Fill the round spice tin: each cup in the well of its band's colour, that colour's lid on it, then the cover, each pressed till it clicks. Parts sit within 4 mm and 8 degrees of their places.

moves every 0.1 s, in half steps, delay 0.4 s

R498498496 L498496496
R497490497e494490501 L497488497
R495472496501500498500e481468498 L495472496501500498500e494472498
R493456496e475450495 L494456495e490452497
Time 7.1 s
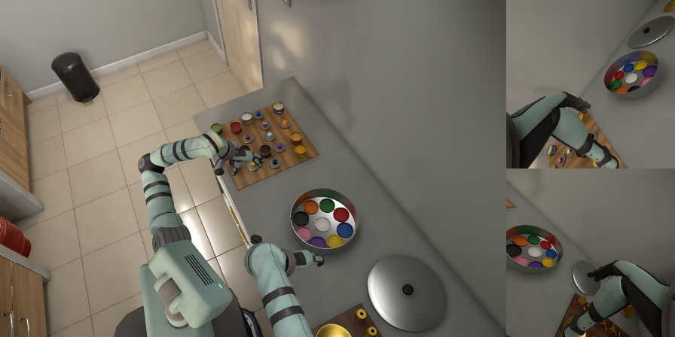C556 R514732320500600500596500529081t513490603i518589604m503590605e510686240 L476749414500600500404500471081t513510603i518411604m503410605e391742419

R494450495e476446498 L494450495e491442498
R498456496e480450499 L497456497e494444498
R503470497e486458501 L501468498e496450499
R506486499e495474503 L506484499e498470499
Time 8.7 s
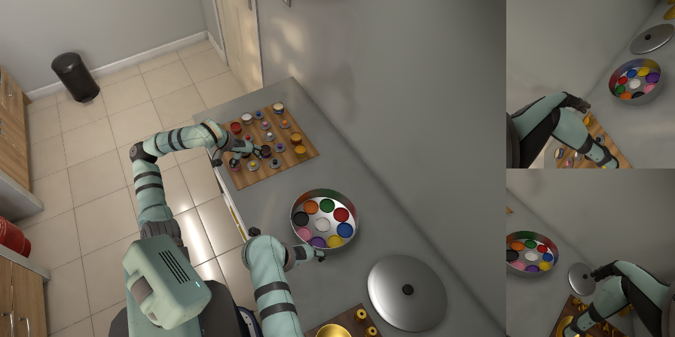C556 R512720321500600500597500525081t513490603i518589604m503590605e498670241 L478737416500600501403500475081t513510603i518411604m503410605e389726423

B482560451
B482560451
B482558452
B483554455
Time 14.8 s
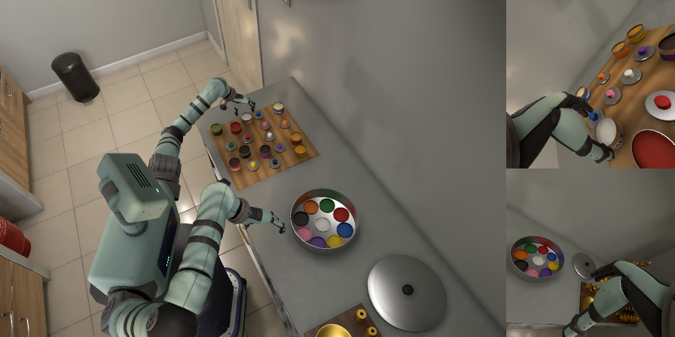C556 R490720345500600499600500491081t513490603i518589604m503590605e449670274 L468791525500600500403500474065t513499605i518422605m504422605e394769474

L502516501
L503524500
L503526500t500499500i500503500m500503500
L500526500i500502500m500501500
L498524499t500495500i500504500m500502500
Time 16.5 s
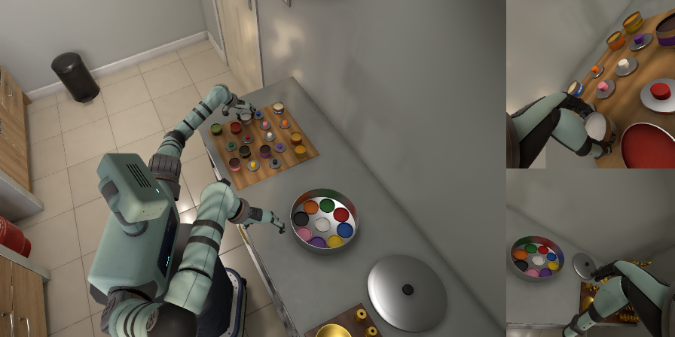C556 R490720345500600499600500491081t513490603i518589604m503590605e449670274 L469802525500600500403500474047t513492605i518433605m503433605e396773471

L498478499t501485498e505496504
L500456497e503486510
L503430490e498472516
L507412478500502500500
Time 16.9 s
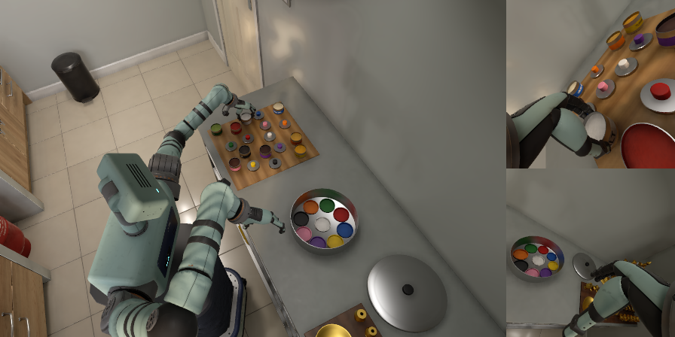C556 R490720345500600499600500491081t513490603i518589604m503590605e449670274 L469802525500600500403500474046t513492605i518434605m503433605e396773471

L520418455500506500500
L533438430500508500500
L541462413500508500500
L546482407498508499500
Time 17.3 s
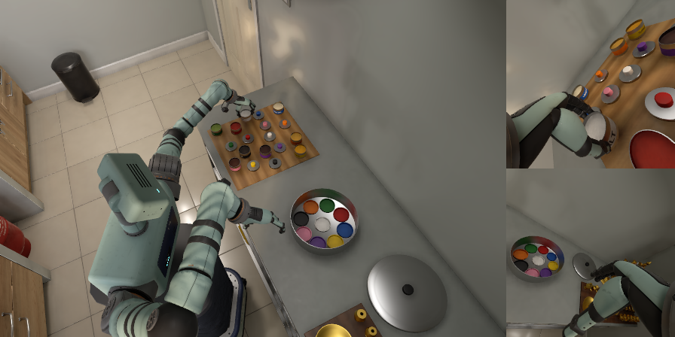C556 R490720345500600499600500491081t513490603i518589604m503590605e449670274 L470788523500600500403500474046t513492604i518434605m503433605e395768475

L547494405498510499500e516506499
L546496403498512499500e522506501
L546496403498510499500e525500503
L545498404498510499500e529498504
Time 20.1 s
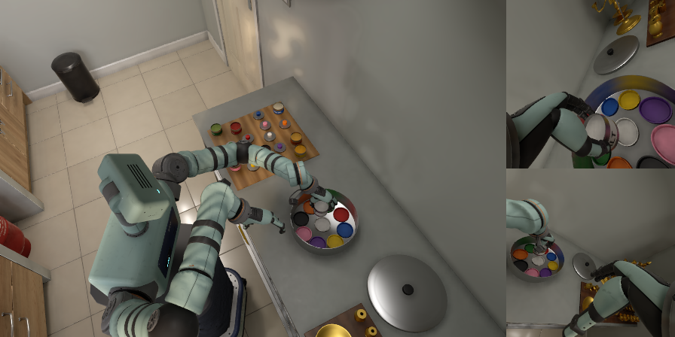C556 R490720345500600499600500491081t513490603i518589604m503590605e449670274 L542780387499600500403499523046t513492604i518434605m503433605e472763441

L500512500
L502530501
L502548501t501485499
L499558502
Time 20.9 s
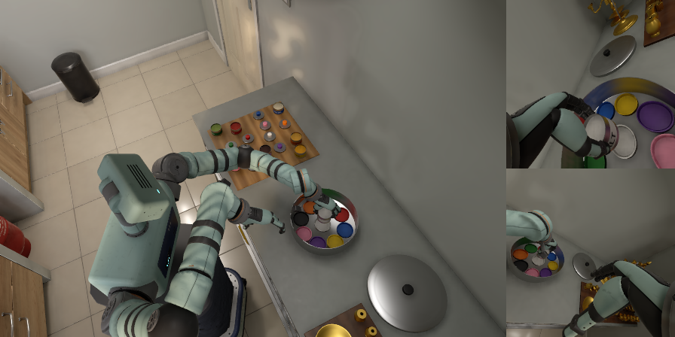C556 R490720345500600500600500491081t513490603i518589604m503590605e449670274 L543791385500600500403500524046t512492605i518435605m503433605e469768440

L498514499t500496500i500502500m500502500
L498508499t500501500i500499500m500499500
L497504500t500501500i500499500
L497502500t500502500i500498500m500498500
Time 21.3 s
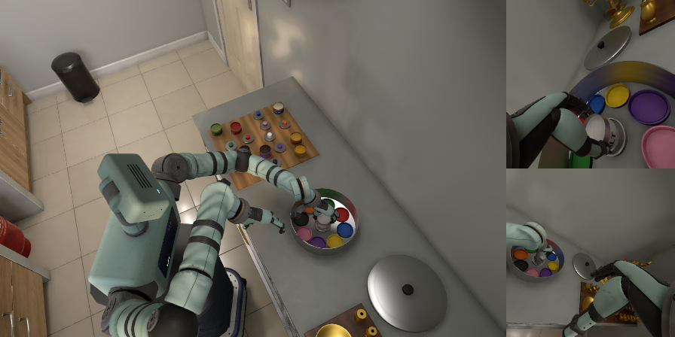C556 R490720345500600499600500491081t513490603i518589604m503590605e449670274 L543799385500600500403500524046t512492605i518435605m503433605e467772440

Lt500502500i500498500m500497500
Lt500504500i500494500m500495500
Lt500502500i500494500
Lt501500500
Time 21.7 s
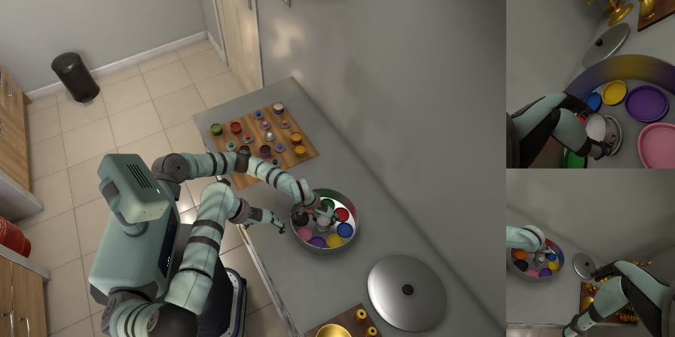C556 R490720345500600500600500491081t513490603i518589604m503590605e449670274 L543802385500600500403500524050t512494605i518433605m503431605e467773440

hold
hold
L497492498t500499500
L497478498
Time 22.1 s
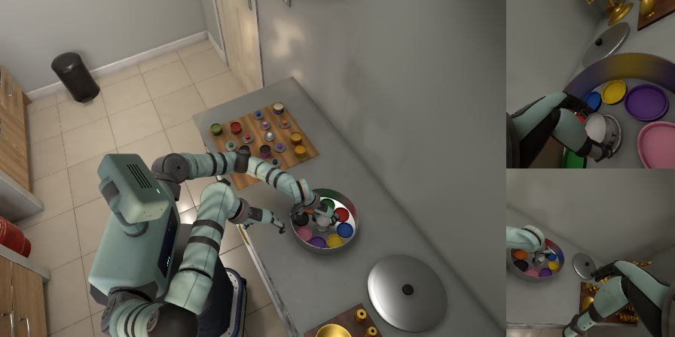C556 R490720345500600499600500491081t513490603i518589604m503590605e449670274 L543802385500600500403500524057t513496605i518426605m503427605e467773440

L498460499t500503500i500497500m500496500
L498434503500498500500i500496500
L495416514500496500500
L486432547500490500500
L478456581500482500500m500499500
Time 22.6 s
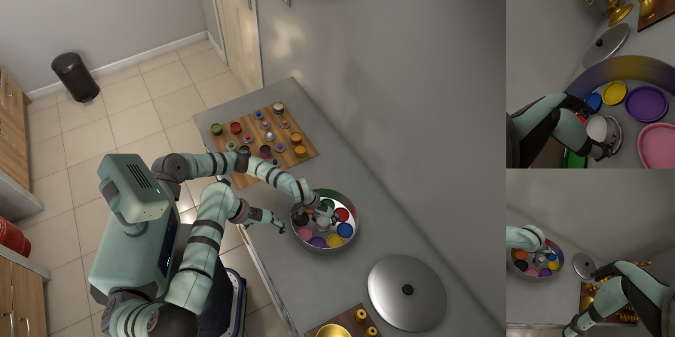C556 R490720345500600499600500491081t513490603i518589604m503590605e449670274 L543799385500600500403500524057t513496605i518426605m503426605e468771440

L475478598500478500500
L476492604502478501500e457496555
L477498602502478501500
L477498600500478500500
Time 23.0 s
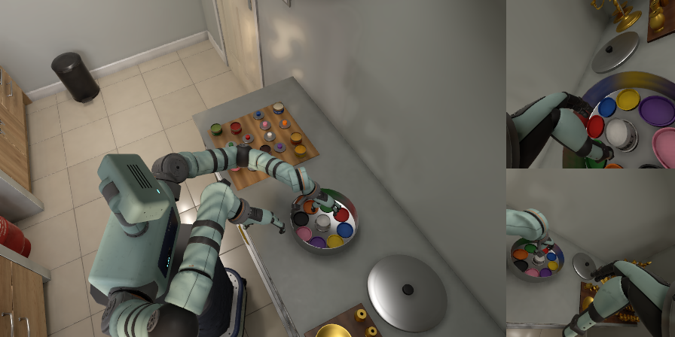C556 R490720345500600500600500491081t513490603i518589604m503590605e449670274 L541784395501600500401501516064t513499605i518423606m503423605e467765448

L476496601500476500500
L474496600502476501500
L474498600502478501500
L476498601502478501500e450486535
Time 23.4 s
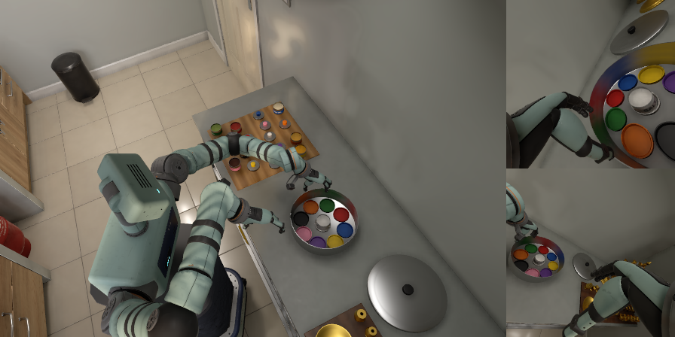C556 R490720345500600499600500491081t513490603i518589604m503590605e449670274 L536783416501600500400501501064t513499605i518423606m503422605e455763461

L476496601502478501500e453488530
L476496601500478500500
L474498600500476500500
L474496600502476501500
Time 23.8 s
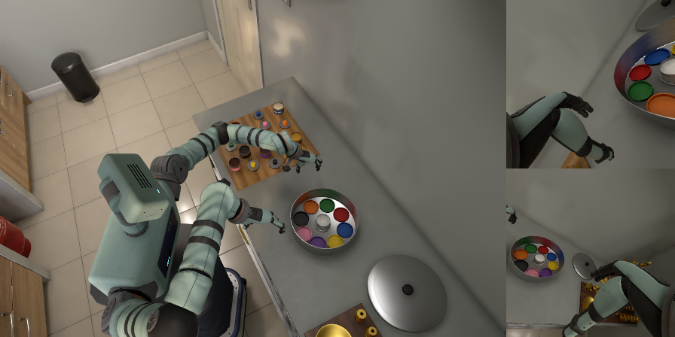C556 R490720345500600500600500491081t513490603i518589604m503590605e449670274 L531783439500600500401500484064t513499605i518422606m503422605e443759471

L476496601503478500500
L476498601503478500500e470494510
L475498598502478501500e475498507
L475498598500476500500
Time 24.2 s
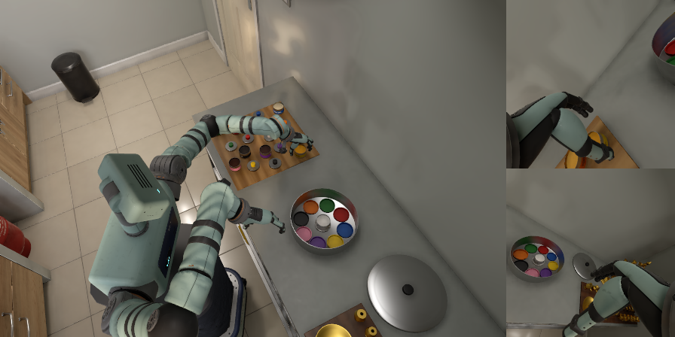C556 R490720345500600500600500491081t513490603i518589604m503590605e449670274 L526783462500600499406500466064t513499605i518422606m503422605e433755477

L476498601501476498500
L476498601503478500500
L474500600502478501500
L474506600502476501500
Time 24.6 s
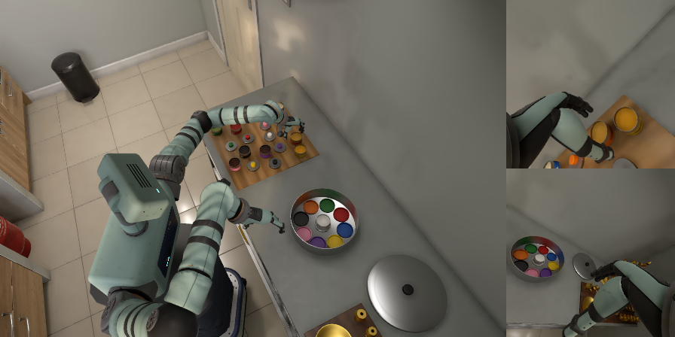C556 R490720345500600500600500491081t513490603i518589604m503590605e449670274 L520783485500600499413500451064t513499605i518422606m503422605e426753479

L477512600503476500500
L476516597503478500500
L476520594502480501500
L478522588502480501500
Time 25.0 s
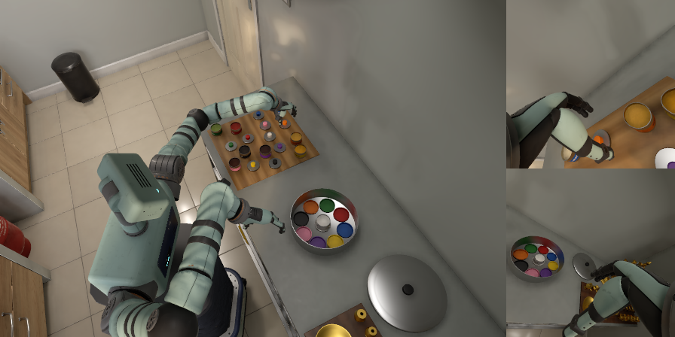C556 R490720345500600500600500491081t513490603i518589604m503590605e449670274 L515784508500600499423500436064t513499605i518422606m503422605e424752480

L483518567503484500500
L490510545503488500500
L493504522
hold
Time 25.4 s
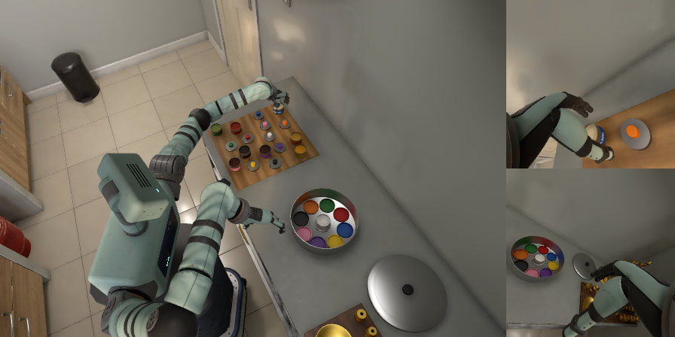C556 R490720345500600499600500491081t513490603i518589604m503590605e449670274 L509789532500600499436499423064t513499605i518422606m503422605e430751478

hold
hold
hold
hold
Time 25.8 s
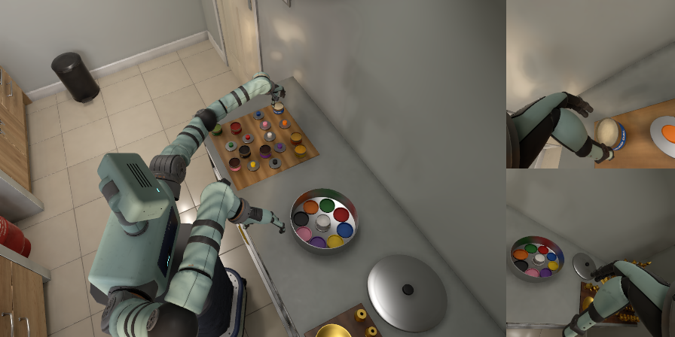C556 R490720345500600499600500491081t513490603i518589604m503590605e449670274 L508792539500600500440500420064t513499605i518422606m503422605e433751477

L498496496
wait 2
L498512496
L497528498t500498500i500502500m500503500
L498534499t500497500m500501500
L498532499t500492500i500504500m500502500
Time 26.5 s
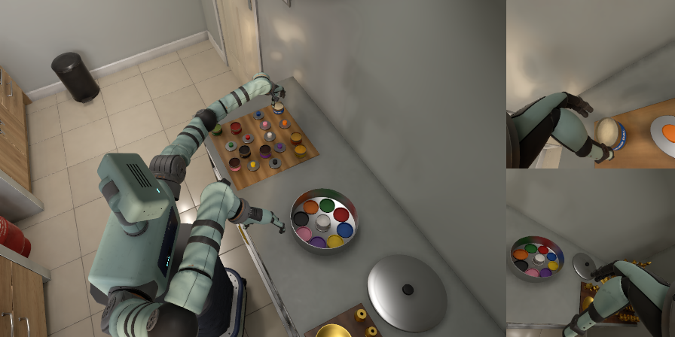C556 R490720345500600499600500491081t513490603i518589604m503590605e449670274 L508792539500600500440500420064t513499605i518422606m503422605e433751477

L498522496t500497500m500504500
L497510498t500493500i500508500m500510500
L497502498t500489500i500511500m500512500
Li500511500m500511500
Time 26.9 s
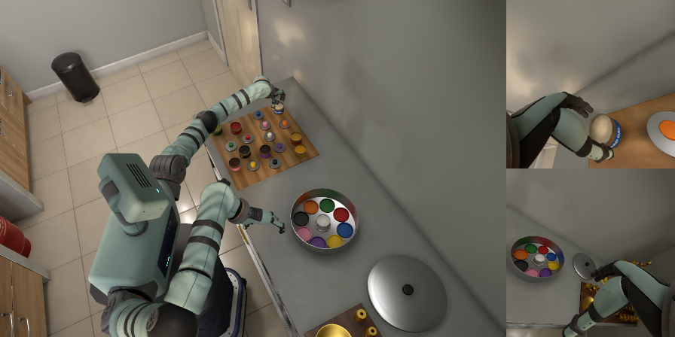C556 R490720345500600499600500491081t513490603i518589604m503590605e449670274 L508798539500600500440500420060t513497605i518424605m503424605e434754476

Lt500498500i499500500m500499500
Lt500492499i499501499m500499499
Lt501486498i499504499m500501498
Li500506500
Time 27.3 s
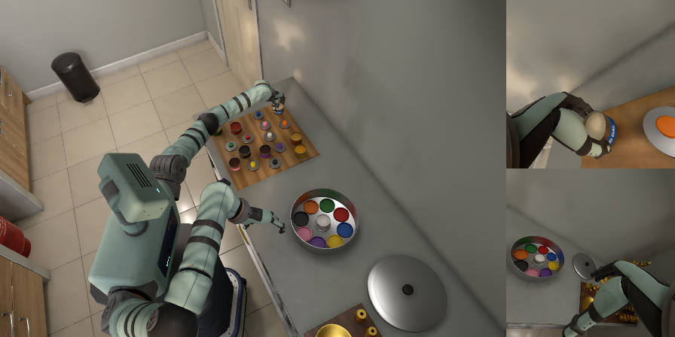C556 R490720345500600499600500491081t513490603i518589604m503590605e449670274 L508801539500600500440500420047t513491605i518432606m503432606e434755476

Lt500486498i500510499m500507499
Li500511499m501508499
hold
hold
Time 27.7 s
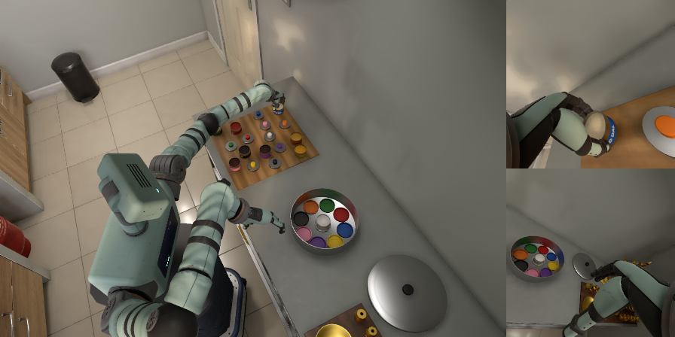C556 R490720345500600499600500491081t513490603i518589604m503590605e449670274 L508802539500600500440500420046t513489604i517430605m503430605e434755476

L497478498
L498456496
L498430489
L503412475
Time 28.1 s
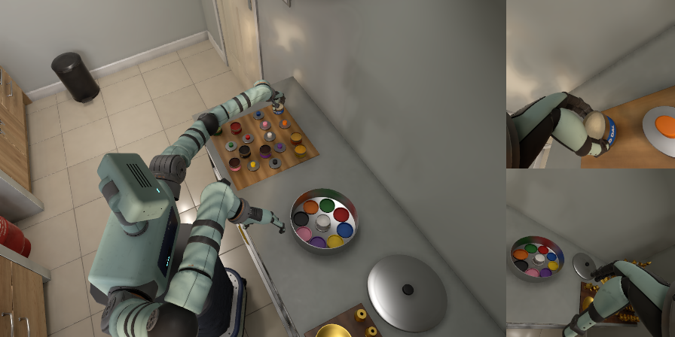C556 R490720345500600499600500491081t513490603i518589604m503590605e449670274 L508802539500600500440500420046t513490604i518431605m504431605e434755476

L511418451
L521436427
L527462408
L530480401
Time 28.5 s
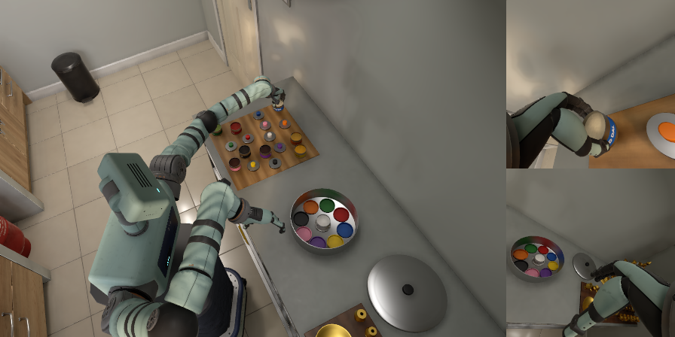C556 R490720345500600499600500491081t513490603i518589604m503590605e449670274 L509791537500600500440500420046t513490604i518431605m504431605e432750478

L531492399
L531496396498498499500
L531496396
L531498396
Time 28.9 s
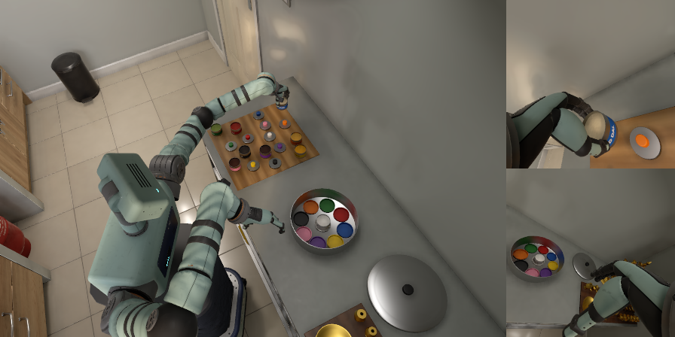C556 R490720345500600499600500491081t513490603i518589604m503590605e449670274 L514780521500600501440501420046t513490604i518432605m504431605e430749479

L531498396
L533498398
L533496398
L531496399
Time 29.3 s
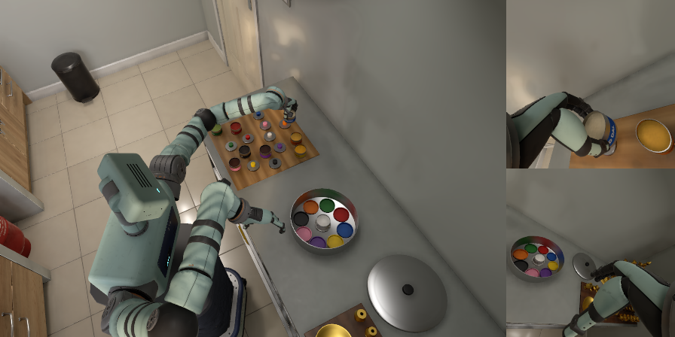C556 R490720345500600499600500491081t513490603i518589604m503590605e449670274 L522780499500600501441501419046t513490604i518432605m504431605e435752477

L531496399
L530496398499498502500
L530496398t502486498m500506499
L530496398
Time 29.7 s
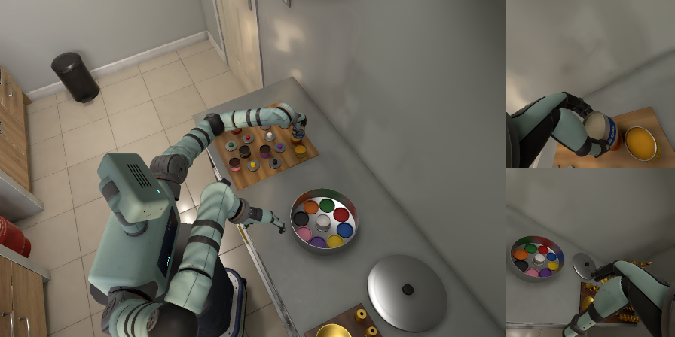C556 R490720345500600499600500491081t513490603i518589604m503590605e449670274 L531780473500600501441501419046t513490604i518432605m504431605e445755471

L530496398498500499500
L531496399
L531496399
L530496398
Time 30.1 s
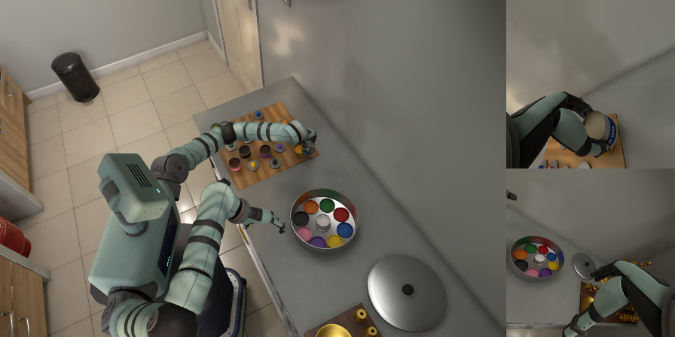C556 R490720345500600499600500491081t513490603i518589604m503590605e449670274 L538780451499600500442500419046t513490604i518432605m504431605e459758460

L530496398
L529496400
L529496400
L530496398
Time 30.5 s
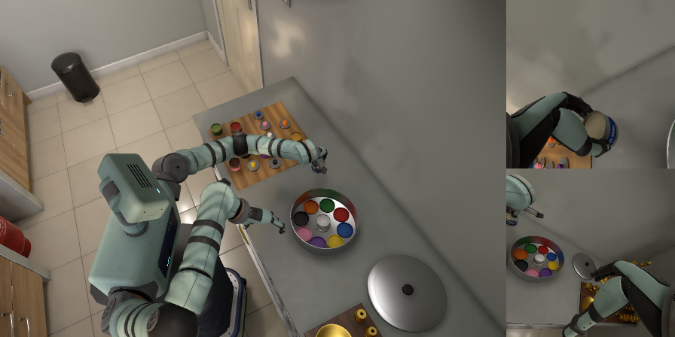C556 R490720345500600499600500491081t513490603i518589604m503590605e449670274 L546780429500600500442500419046t514490604i518431605m504431605e471760446

L530496398500498497500
L529496400t500486498i500509499
L528496404
L526496410
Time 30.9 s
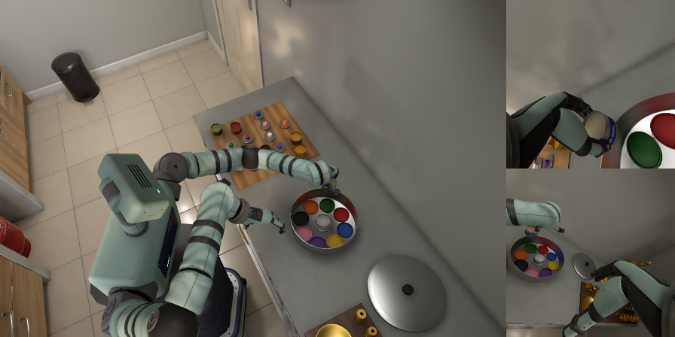C556 R490720345500600499600500491081t513490603i518589604m503590605e449670274 L553780409499600500442500419046t514490604i518431605m504431605e480758427

L520494428
L513494452
L505496476
hold
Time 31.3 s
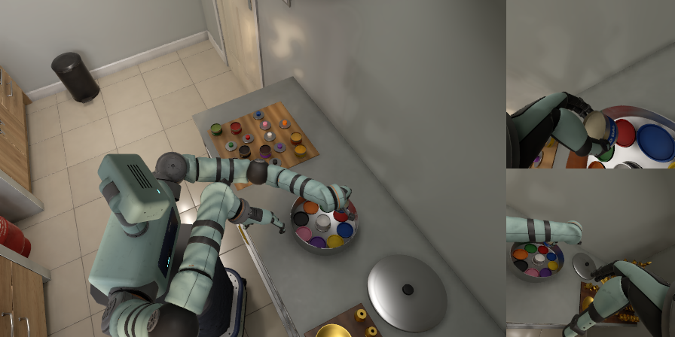C556 R490720345500600499600500491081t513490603i518589604m503590605e449670274 L561781385500600500443500418046t514490604i518432605m504431605e486751407

hold
hold
hold
hold
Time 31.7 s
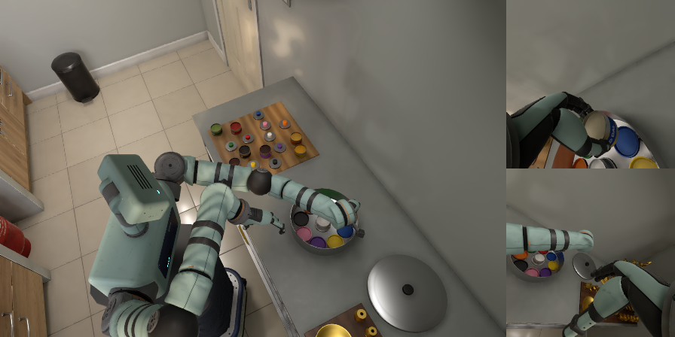C556 R490720345500600500600500491081t513490603i518589604m503590605e449670274 L563780378500600500443500418046t514490604i518432605m504431605e487746399

L494496501
L493498502
hold
hold
hold
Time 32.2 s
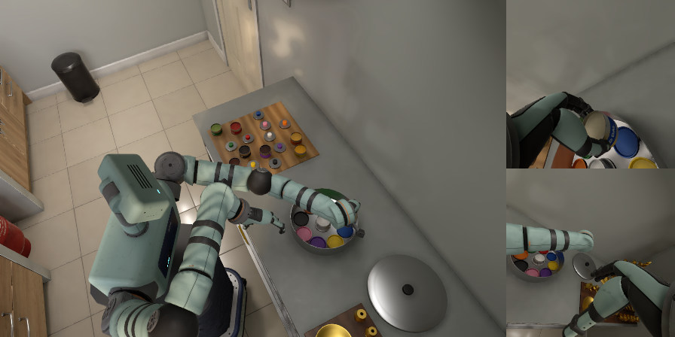C556 R490720345500600500600500491081t513490603i518589604m503590605e449670274 L563780378501600500443500418046t513490604i518432605m504431605e487747400

L496510499
L494528501
L494548501
L496560499
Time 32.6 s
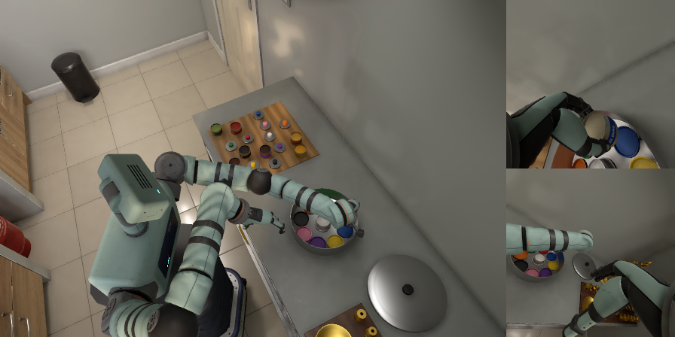C556 R490720345500600500600500491081t513490603i518589604m503590605e449670274 L563781379500600500443500418046t513490604i518432605m504431605e486747400

L496556502
L497542500500500500500
L496530499
L494520501t499489499i499506500m500504500
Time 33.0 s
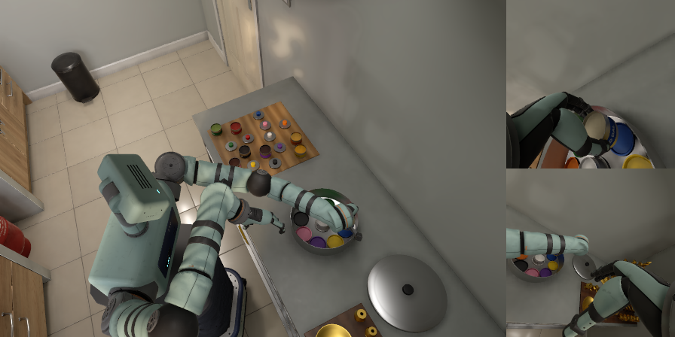C556 R490720345500600500600500491081t513490603i518589604m503590605e449670274 L563792379500600500443500418046t513490604i518432605m504431605e485751400

L494514501t500496500i500502500m500501500
L496510499t500501500i500499500m500499500
L497504500t501501500i500499500
L497500500t500502500i500498500m500498500
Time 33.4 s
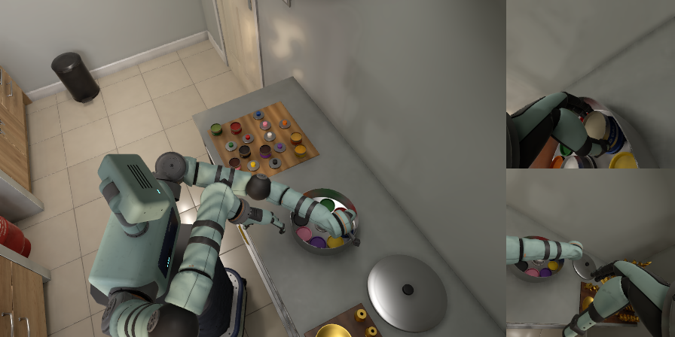C556 R490720345500600500600500491081t513490603i518589604m503590605e449670274 L563800379500600500443500418046t513490604i518431605m504431605e484754398

Lt500502500i500498500m500498500
Lt500504500i500496500m500496500
Li500497500m500498500
Lt500502500m500498500
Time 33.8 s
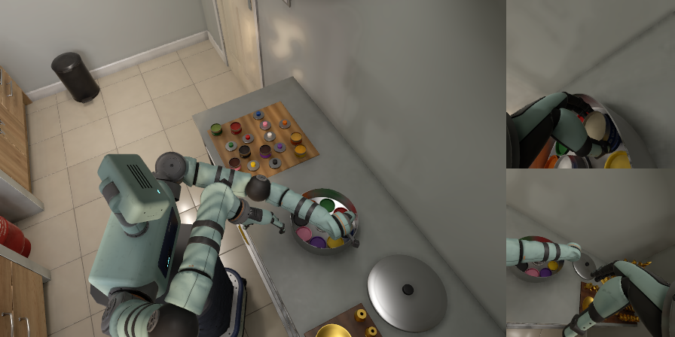C556 R490720345500600500600500491081t513490603i518589604m503590605e449670274 L563802379500600500443500418051t513492604i518429605m503429605e484754398

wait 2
L494494501
L494478501
L494460501t500502500i499497500m500497500
L496436502t500504500i499496500m500496500e509474509
L493418510e513472517
L482430541e505496548
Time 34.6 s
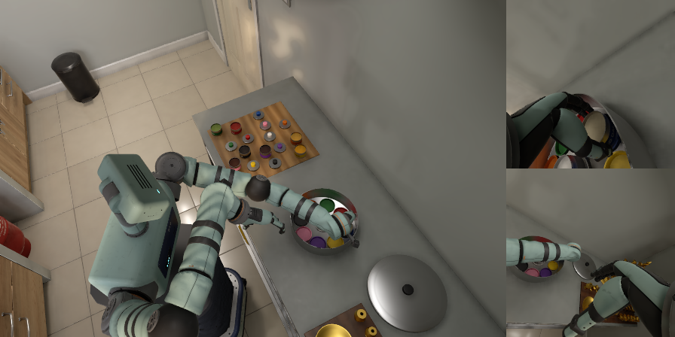C556 R490720345500600500600500491081t513490603i518589604m503590605e449670274 L563800378500600500443500418057t513495604i518426605m503426605e484754398

L471452573e495520578
L466474591e487530589
L465490598502502501500
L464498600
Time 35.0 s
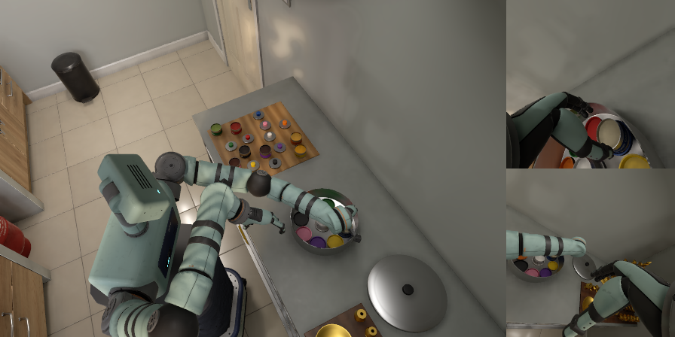C556 R490720345500600500600500491081t513490603i518589604m503590605e449670274 L562786382501600500443500418064t513499604i517423605m503422605e486752405

L465498598
L464498597499500502500
L464498597499502502500
L465498596502502501500
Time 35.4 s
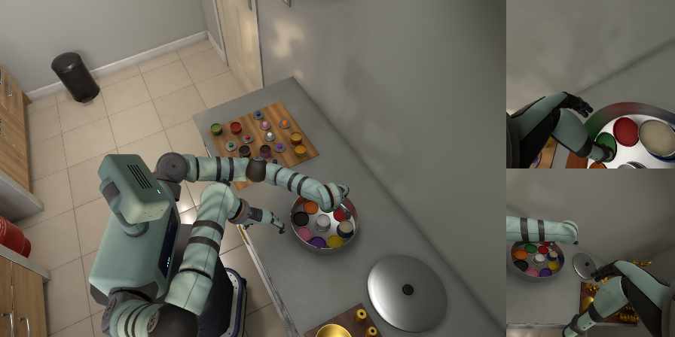C556 R490720345500600500600500491081t513490603i518589604m503590605e449670274 L555783401501600500442501419064t513499604i517422605m503422605e481759426

L468498595e457494573
L466498597
L465496596500502500500
L466498594
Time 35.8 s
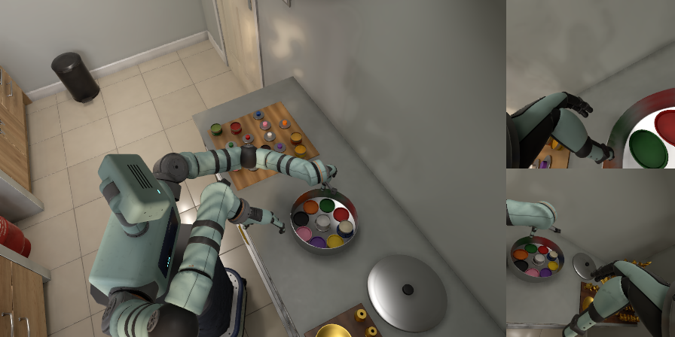C556 R490720345500600500600500491081t513490603i518589604m503590605e449670274 L548783423501600499441500419064t513499604i517422605m503422605e471762444

L466500594
L466502594
L466504594502502501500
L466510594
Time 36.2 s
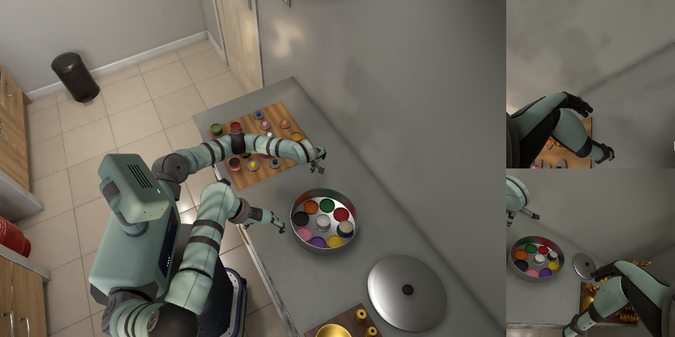C556 R490720345500600500600500491081t513490603i518589604m503590605e449670274 L540784447501600500440500420064t513499604i517422605m503422605e459760459

L467516592500502500500
L467520590
L469520584
L476516564
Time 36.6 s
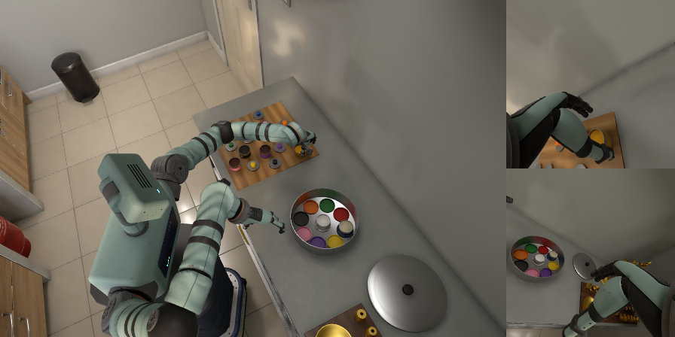C556 R490720345500600500600500491081t513490603i518589604m503590605e449670274 L533785466500600500439500421064t513499604i517422605m503422605e446756470

L484510543
L490502520
L495498504
hold
